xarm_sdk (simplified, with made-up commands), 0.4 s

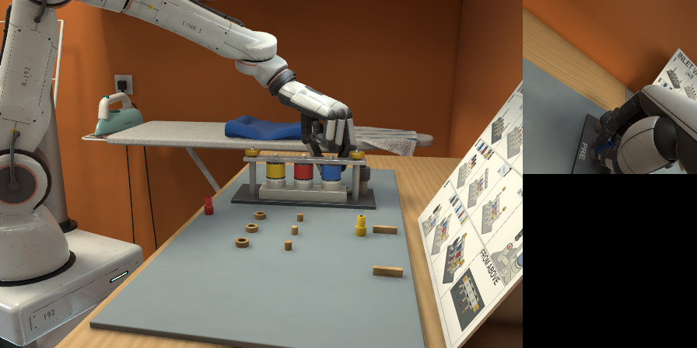R 501 424 68, 14 -5 -99, 98 16 13, 0, tips 21 55 176, 34 77 178, 9 73 177, -14 61 80, -31 59 72. Base. Camera 872 -500 320, -49 83 -26, 86 50 -1
arm.set_servo_cartesian([501.3, 424.2, 67.7, 172.4, 4.3, 98.6])
arm.set_gripper_position(0)
arm.move_thumb(21.0, 55.1, 175.9)
arm.move_index(34.4, 76.6, 178.0)
arm.move_middle(8.9, 72.8, 176.9)
arm.move_ring(-14.0, 60.7, 79.6)
arm.move_little(-31.4, 59.1, 72.1)
base.move(0.0, 0.0, 0.0)

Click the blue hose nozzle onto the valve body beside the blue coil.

arm.set_servo_cartesian([501.8, 423.0, 51.3, 172.5, 4.6, 98.5])
arm.move_thumb(22.7, 72.0, 169.9)
arm.move_index(31.4, 66.4, 174.8)
arm.move_middle(7.9, 67.7, 173.7)
arm.move_ring(-14.2, 61.1, 79.7)
arm.move_little(-30.9, 59.1, 72.0)
base.move(0.1, -0.1, 0.0)
